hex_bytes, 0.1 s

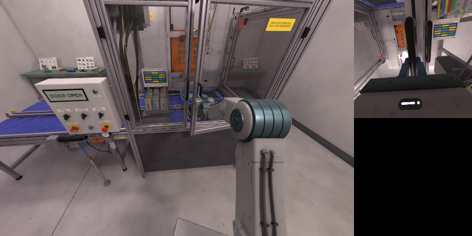R 158 345 747, -9 -1 100, -100 0 -9, 18. Base. Head 16 35. Camera 1615, 0 58 81, 100 0 0

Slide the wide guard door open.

7FE7A96DC80B7FA802FF6800800800800800
